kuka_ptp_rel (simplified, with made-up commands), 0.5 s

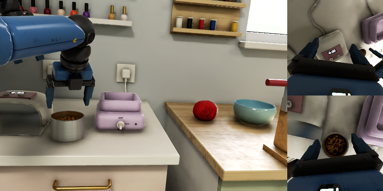R joints -14 12 85 23 -80 127, 531 -2 102, 19 42 -89, 91 -41 0, 94. L joints 6 15 102 9 -103 -168, 552 246 199, 26 -15 -95, 22 -95 21, 94. Torso joints 776. Camera 91 -588 295, 79 57 -22, 60 -80 7

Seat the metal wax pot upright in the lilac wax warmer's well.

R: PTP_REL {A1 -0.03, A2 -8.66, A3 10.66, A4 -4.84, A5 2.75, A6 14.50}
L: PTP_REL {A1 0.01, A2 0.05, A3 -0.11, A4 0.00, A5 0.04, A6 -0.01}
